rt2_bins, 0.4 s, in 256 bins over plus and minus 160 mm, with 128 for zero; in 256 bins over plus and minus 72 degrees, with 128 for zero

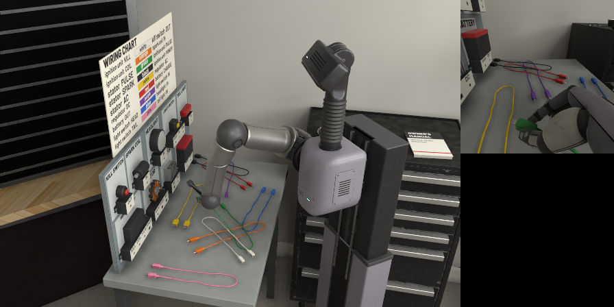R 337 -367 86, 32 -65 -69, -90 -44 0, 3, tips 13 27 104, 13 48 105, 5 38 53, -9 37 47. Base. Camera 836 1043 1122, -35 -80 -49, -91 40 -1

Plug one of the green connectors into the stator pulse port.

0 190 135 116 128 129 161 255 129 132 126 128 126 126 128 128 128 128 128 128 128 128 128
